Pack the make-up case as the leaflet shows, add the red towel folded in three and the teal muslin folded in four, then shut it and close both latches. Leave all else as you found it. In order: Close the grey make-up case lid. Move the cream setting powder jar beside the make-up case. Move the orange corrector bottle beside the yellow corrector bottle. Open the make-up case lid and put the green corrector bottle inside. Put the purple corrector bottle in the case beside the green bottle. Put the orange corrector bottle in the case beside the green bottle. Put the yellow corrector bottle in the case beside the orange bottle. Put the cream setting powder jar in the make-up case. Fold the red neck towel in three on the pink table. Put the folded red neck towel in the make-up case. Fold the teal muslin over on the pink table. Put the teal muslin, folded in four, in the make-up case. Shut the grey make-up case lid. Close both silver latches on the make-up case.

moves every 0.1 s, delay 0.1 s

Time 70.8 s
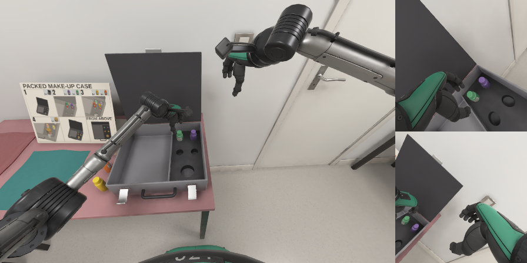C546 R527556358494597525477474594065t515506624i521587625m504587625r488588622l473589609e610537285 L476615367499600503478503403046t515484625i524423625m506423625r490460565l479461558e426584275 E497544

L449501477499491500500l500500501e463501472
L448501476499491500500
L448501477499491500500
L449501477499491500500
L449501477499491500500
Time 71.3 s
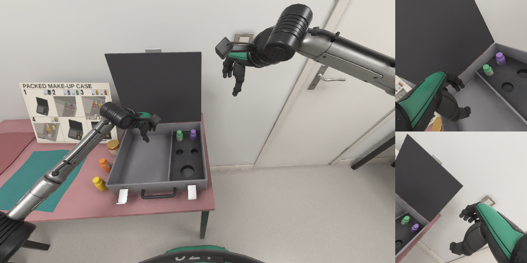C546 R527556358494597525477474594065t515506624i521587625m504587625r488588622l473589609e610537285 L449615355499600502494502400047t515484625i524423625m506423625r490460566l479461560e407585259 E497544

L449500477499491500500
L449500477499492500500
L449500478499492500500
L450500478499491500500
L451501478499491500500
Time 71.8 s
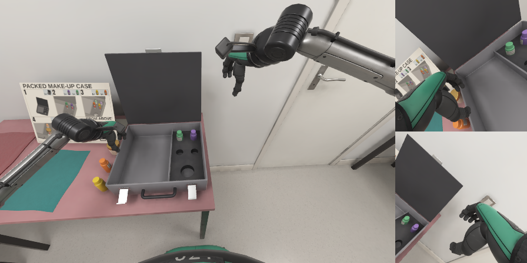C546 R527556358494597525477474594065t515506624i521587625m504587625r488588622l473589609e610537285 L422615343500600501510501401047t515484625i524423625m506423625r490460566l479461560e392579242 E497544

L455508480499492500500e481476471
L461516483500493499500
L475526489500495500500
L489531495
L498522499
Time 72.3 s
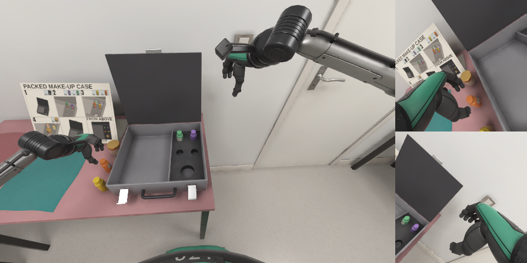C546 R527556358494597525477474594065t515506624i521587625m504587625r488588622l473589609e610537286 L403624334500600501522501403047t515484625i524423625m506423625r490460566l479461560e384570228 E497544

L500508500
hold
hold
L500506502t500497500i500503500m500503500
L501513504t500494500i500505500m500505500
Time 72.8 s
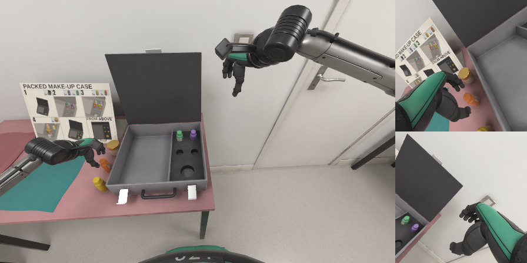C546 R527556358494597525477474594065t515506624i521587625m504587625r488588622l473589609e610537286 L403628334500600501522501403046t515484625i524423625m506423625r490460566l479461560e385572227 E497544

L501517504499500500500
L500515504t500495500i500505500m500505500
L500509502t500495500i500505500m500505500
Lt500495500i500505500m500505500
Lt500495500i500505500m500505500
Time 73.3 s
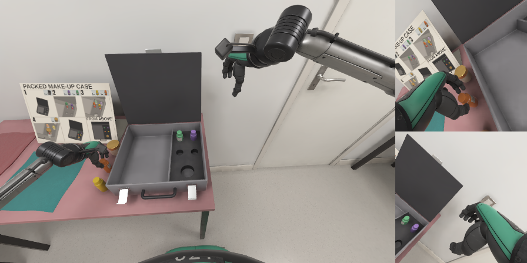C546 R527556358494597525477474594065t515506624i521587625m504587625r488588622l473589609e610537285 L403634335500600500522500402031t515477625i524431625m506431625r490460566l479461560e388576229 E497544

Lt500495500i500505500m500505500
Lt500495500i500505500m500505500
Lt500495500i500505500m500505500
L500500500t500499500i500505500m500505500
Li500505500m501500500
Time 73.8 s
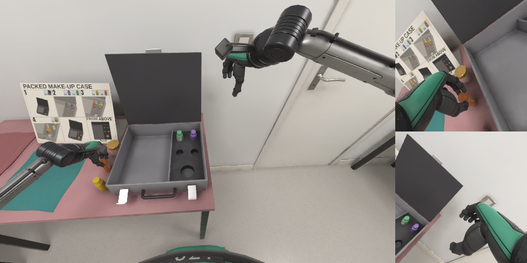C546 R527556358494597525477474594065t515506624i521587625m504587625r488588622l473589609e610537285 L403634335500600500522500402018t515471625i524438625m506437626r490460566l479461560e388576229 E497544

Li499505500m500499499
Lt500497499i499502500m500502499
Lt500490498i499502499m500506499r500500499l500500499
Lt501487496i499504498m500507498r500500497l501500497
Lt501485496i499505498
Li499506498m499507497r500500497
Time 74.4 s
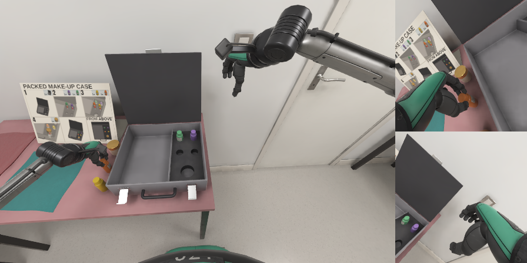C546 R527556358494597525477474594065t515506624i521587625m504587625r488588622l473589609e610537285 L403634335500600500522500402016t515471625i524441625m506438626r490460565l479461559e388576229 E497544

Lr500500497l501500497
L500499500
L500494500r500500497
L500486500r500499497l500500498
L500468500
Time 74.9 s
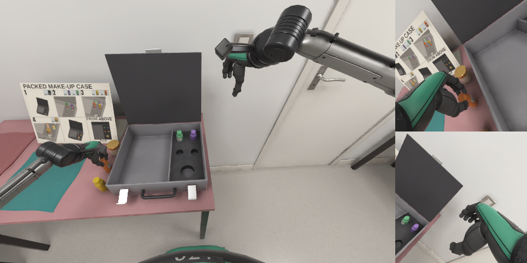C546 R527556358494597525477474594065t515506624i521587625m504587625r488588622l473589609e610537285 L403634335500600500522500402015t515470625i524441625m506438625r490460561l479461555e388575229 E497544

L501451500
L502443499t501485496i499506498m500508497r500499498l500499498
L505444500500501500500t501483495i499507497m500509496
L520458504499504500500t501482494i498508497m500510496
L537474509499508499500r500499499l500499499
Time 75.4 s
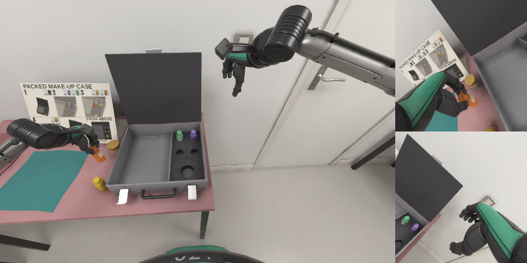C546 R527556358494597525477474594065t515506624i521587625m504587625r488588622l473589609e610537286 L404610336499600500522500402015t515470625i524441625m506438625r490459557l479460552e383567230 E497544

L549488512500511500500
L554496513500512500500r499499499
L556499513500512500500
L555499513500512499500
L555499513500512499500
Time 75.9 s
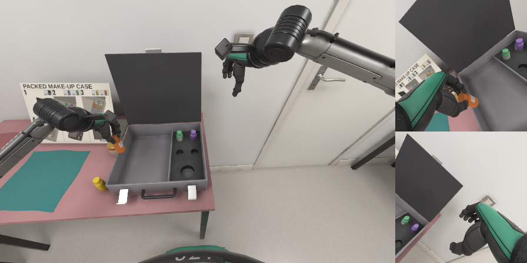C546 R527556358494597525477474594065t515506624i521587625m504587625r488588622l473589609e610537285 L428603342499600499504499400015t515469624i523441625m506438625r490458556l478459551e389574244 E497544

L555500513501511500500
L555500513501511500500
L555500512500512499500
L555499513500512499500
L554501513500511500500
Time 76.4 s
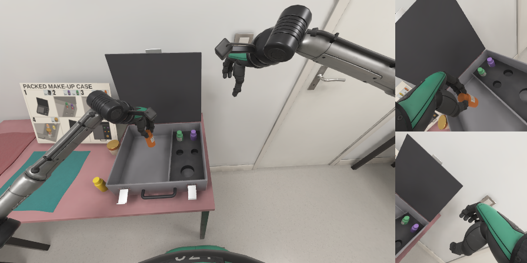C546 R527556358494597525477474594065t515506624i521587625m504587625r488588622l473589609e610537285 L458603349500600499482499402015t515469624i523441625m506438625r490458556l478459551e404581261 E497544

L549508511501510500500
L541517509501509499500
L526527505500506499500
L511533502
L501537500
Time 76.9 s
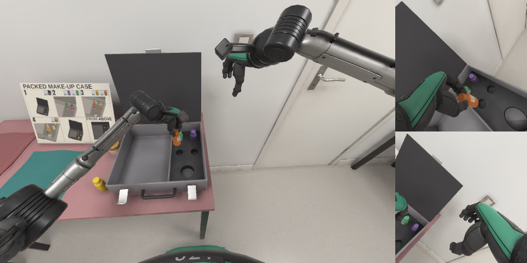C546 R527556358494597525477474594065t515506624i521587625m504587625r488588622l473589609e610537285 L481610354500600499465499406015t515469624i523441625m506438625r490458556l478459551e418584271 E497544

L499535500
L499522500
Lt500483495m500511495r500499500l500499500
hold
hold
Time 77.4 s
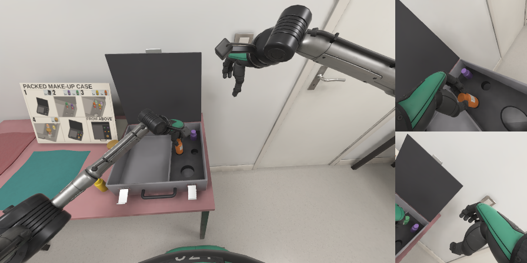C546 R527556358494597525477474594065t515506624i521587625m504587625r488588622l473589609e610537285 L482624355500600499465499406015t515469624i523441625m506438625r490457556l478459551e419588267 E497544

L500500500501500500500
L500502500
L500504499502500501500
L500505499
L500506499501500501500
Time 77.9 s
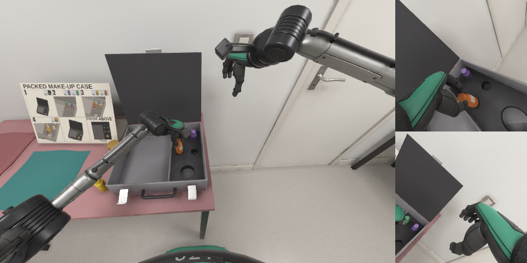C546 R527556358494597525477474594065t515506624i521587625m504587625r488588622l473589609e610537285 L482624355499600501465501406015t515470624i523442625m506438625r490457556l478458551e419588267 E497544

L500505500
L500505500
L500505500i499507498
L500506500
L500505500
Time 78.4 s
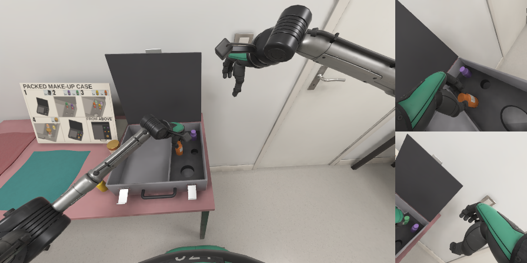C546 R527556358494597525477474594065t515506624i521587625m504587625r488588622l473589609e610537285 L482628355499600502465501406015t515470624i523442625m506438625r490457556l478458551e419589266 E497544

L500505500
L500505500
L500506500
L500506500
L500506500
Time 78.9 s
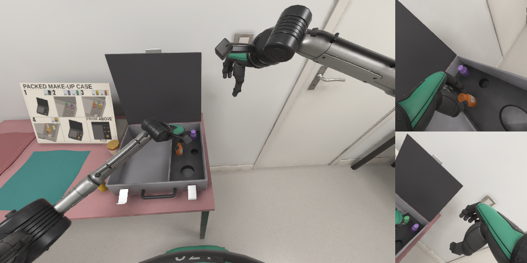C546 R527556358494597525477474594065t515506624i521587625m504587625r488588622l473589609e610537285 L482631355499600502465501406015t515470624i524442625m506438625r490457556l478458551e419589265 E497544

L500505500
L500505500
L499506499
L500499500
hold
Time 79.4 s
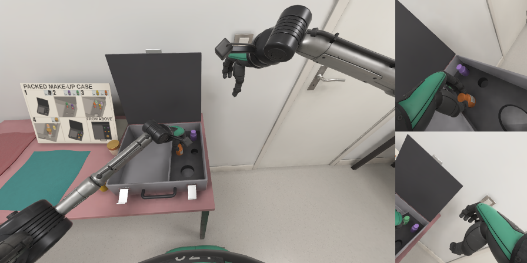C546 R527556358494597525477474594065t515506624i521587625m504587625r488588622l473589609e610537286 L482633355499600502465502406015t514470624i524442625m506439625r490457556l478458551e420590265 E497544

L500500501
hold
hold
hold
Lt501489497i499504499m500507497
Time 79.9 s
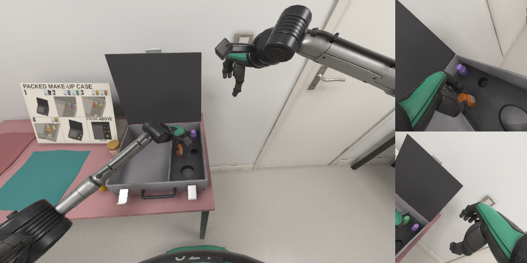C546 R527556358494597525477474594065t515506624i521587625m504587625r488588622l473589609e610537286 L482632355499600502465501406015t514470624i524442625m506438625r490457556l478458551e420590265 E497544

L500499500t500497500i500501500m500502500
Lt500501500i500499500m500499500
Lt500501500i500499500m500499500
L499498500t500501499i500498499m500498499
L499492499t500502500i500497500m500498500
L498473499t500506500i500490500m500493500r500501502l500501501
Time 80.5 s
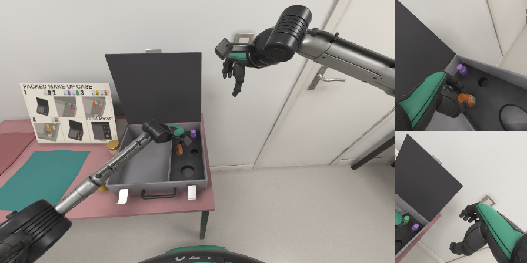C546 R527556358494597525477474594065t515506624i521587625m504587625r488588622l473589609e610537285 L481632354498600502465501406020t514473625i524440625m506436625r490457556l478458551e420590265 E497544

L494457496t500511500i500486500m500488500r500500504l501502505
L479460488500499500500t501510500i500486500m500488500r500501504l500501503
L463475480m500493500l501502505
L453489475499498500500r500503504l501501504
L449496473r500502504
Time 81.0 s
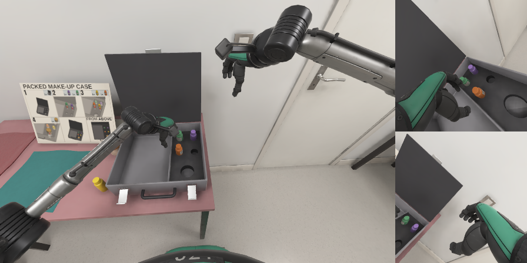C546 R527556358494597525477474594065t515506624i521587625m504587625r488588622l473589609e610537285 L471616349499600503466502406045t515483625i524423625m506423625r490458561l478460556e411586263 E497544

L448500473499498500500r500501504
L449501473l500500502
L449501473499498500500r500500502
L449501473
L449501473499498499500e464451463
